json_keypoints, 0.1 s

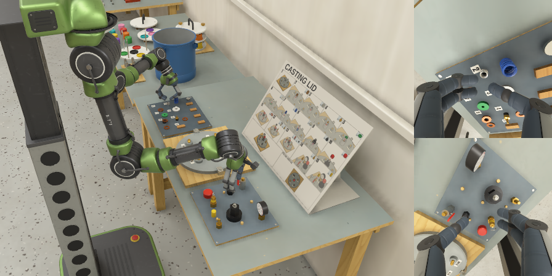R 481 -337 966, 0 0 -100, -76 -65 0, 50, tips 0 -34 145, 12 33 147, -12 33 147. L 461 454 860, -14 -10 -98, 86 -51 -7, 16, tips 0 17 129, 12 -16 131, -12 -16 131. Base. Camera -10 -1317 1987, 29 74 -60, 93 -36 1
{"right": {"points": [481.2, -336.5, 1085.7, 507.7, -314.1, 965.6, 454.2, -359.4, 965.8], "thumb": [0.0, -34.1, 145.2], "index": [11.5, 33.0, 146.7], "middle": [-11.5, 33.0, 146.7]}, "left": {"points": [477.8, 466.2, 978.1, 476.0, 445.2, 858.7, 445.4, 463.4, 861.2], "thumb": [0.0, 16.9, 129.3], "index": [11.5, -15.7, 130.9], "middle": [-11.5, -15.9, 130.9]}, "base": [0.0, 0.0, 0.000]}

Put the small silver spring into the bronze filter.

{"right": {"points": [481.3, -336.4, 1085.7, 507.7, -313.8, 965.6, 454.2, -359.2, 965.8], "thumb": [0.0, -34.3, 145.2], "index": [11.5, 33.2, 146.1], "middle": [-11.5, 33.2, 146.1]}, "left": {"points": [477.3, 465.9, 962.4, 475.6, 444.9, 842.9, 445.0, 463.1, 845.5], "thumb": [0.0, 16.6, 129.4], "index": [11.5, -15.6, 131.0], "middle": [-11.5, -15.8, 131.0]}, "base": [0.2, -0.2, 0.000]}
